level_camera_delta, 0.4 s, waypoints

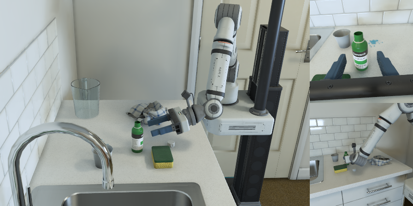R 13 592 1081, -95 27 -17, -18 -1 98, 62. Camera 681, 1 42 91, 100 -4 0

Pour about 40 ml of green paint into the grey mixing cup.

R497502498497496503500
